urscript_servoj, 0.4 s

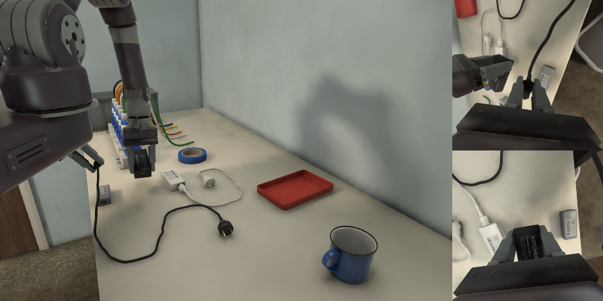R joints -4 40 44 84 0 23 -27, 378 -168 89, -17 -1 -98, -51 86 8, 50. L joints -38 34 48 109 -16 -45 86, 314 -62 125, 30 -49 -82, -46 68 -57, 21. Torso joints 839. Camera -364 -538 465, 91 14 -38, 15 -99 -1
servoj([-0.0684, 0.6924, 0.7722, 1.4575, -0.0083, 0.3939, -0.4635]) # right
rq_move(121) # right
servoj([-0.6554, 0.5907, 0.8427, 1.8999, -0.2849, -0.7927, 1.5026]) # left
rq_move(198) # left
set_torso([0.839])

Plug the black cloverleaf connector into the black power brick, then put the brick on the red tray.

servoj([-0.0059, 0.5927, 0.8354, 1.5468, -0.0245, 0.2053, -0.7844]) # right
rq_move(148) # right
servoj([-0.5995, 0.6401, 0.8644, 1.8559, -0.5208, -1.0084, 1.6587]) # left
rq_move(255) # left
